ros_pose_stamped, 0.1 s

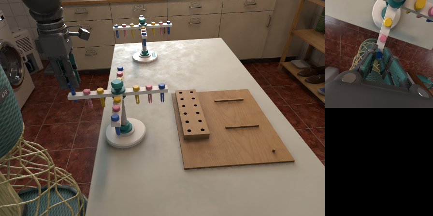R 402 -3 233, 0 0 -100, 0 -100 0, 17. Base. Camera 624 -602 573, 6 78 -62, 99 -10 -2
pose: {position: {x: 0.4024, y: -0.0030, z: 0.2333}, orientation: {x: 1.000, y: 0.002, z: 0.002, w: 0.001}}
gripper: {position: 0.0169}
base: {forward: 0.0000, left: 0.0000, turn_left: 0.000}

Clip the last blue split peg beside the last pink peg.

pose: {position: {x: 0.4024, y: -0.0033, z: 0.2146}, orientation: {x: 1.000, y: 0.002, z: 0.002, w: 0.001}}
gripper: {position: 0.0001}
